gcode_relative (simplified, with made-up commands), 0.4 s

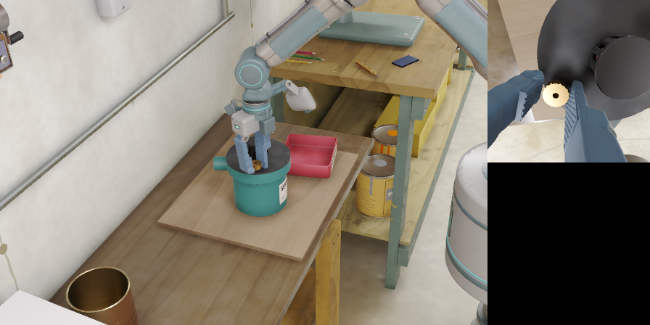R 590 198 172, -1 0 -100, -34 -94 0, 29. Base. Camera -58 1294 1017, 45 -70 -55, -86 -50 -6

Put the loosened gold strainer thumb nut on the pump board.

G91 G1 X-7.9 Y9.9 Z-0.2 A-0.5 B-0.3 C-50.6 S29.5
